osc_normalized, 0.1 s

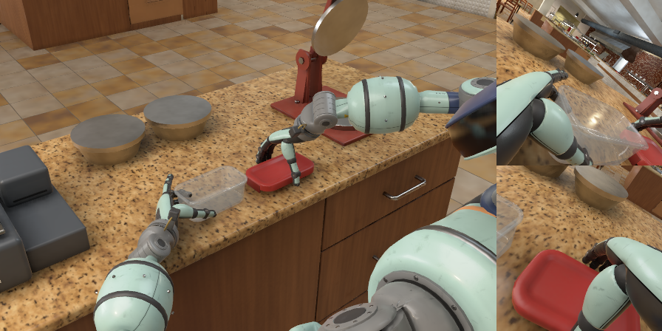R 675 -171 20, -1 13 -99, 100 2 -1, 96, tips 15 -19 119, 21 113 120, 4 113 122, -13 114 117. L 668 55 32, 8 -96 -28, -99 -5 -11, 94, tips 6 -10 127, 26 -142 99, 2 -96 126, -15 -93 124. Camera -137 524 700, 68 -51 -53, -60 -80 -1

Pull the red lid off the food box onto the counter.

[0.000, 0.000, 0.000, 0.000, 0.000, 0.000, -1.00, 0.000, 0.000, 0.000, 0.000, 0.000, 0.000, 0.000, 0.000, 0.000, 0.000, 0.000, 0.000, 0.000, 0.000, 0.000, 0.000, 0.000, 0.000, -1.00, 0.053, 0.153, 0.004, 0.000, 0.000, 0.000, -0.004, -0.104, -0.001, -0.009, -0.100, -0.004]
